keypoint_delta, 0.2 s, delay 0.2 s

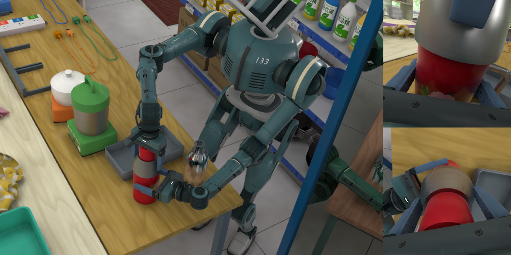R -31 1201 1141, -1 100 0, -84 0 54, 88. L -36 1292 1144, -89 9 44, 45 0 89, 89. Base. Camera 1384, 7 67 74, 100 -10 0

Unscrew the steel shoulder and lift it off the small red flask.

R499500500469499450534501548 L500500500498500493504500507 B500500500
